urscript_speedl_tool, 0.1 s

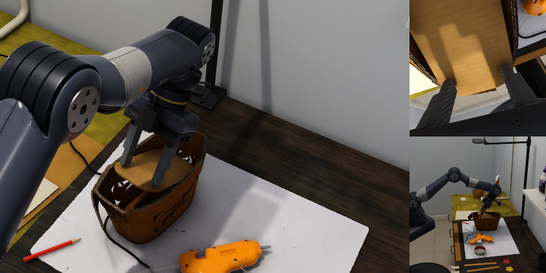R -50 838 736, -29 86 -41, 79 -2 -61, 58. Camera 995, 5 72 70, 100 -6 0

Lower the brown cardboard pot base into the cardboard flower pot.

speedl(in_tool([0.010, 0.003, 0.023, 0.04, 0.26, -0.02]), a=5)
rq_move(120)
